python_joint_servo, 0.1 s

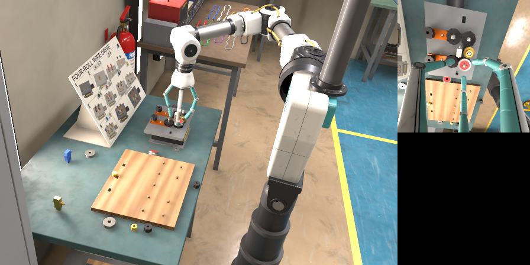R joints 96 72 -107 112 -93 79 56, 420 -311 116, 0 0 -100, -96 27 0, 51, tips 0 -33 200, 27 16 199, -27 16 199. Torso joints 432. Camera 86 879 918, 17 -80 -57, -95 -29 12
arm.servo_j([1.682, 1.249, -1.860, 1.954, -1.619, 1.382, 0.981])
arm.gripper.move(0.051)
arm.move_thumb(0.000, -0.033, 0.200)
arm.move_index(0.027, 0.016, 0.199)
arm.move_middle(-0.027, 0.016, 0.199)
torso.move(0.432)

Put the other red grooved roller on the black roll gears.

arm.servo_j([1.722, 1.188, -1.821, 1.948, -1.570, 1.443, 0.873])
arm.move_thumb(0.000, -0.032, 0.199)
arm.move_middle(-0.027, 0.017, 0.199)
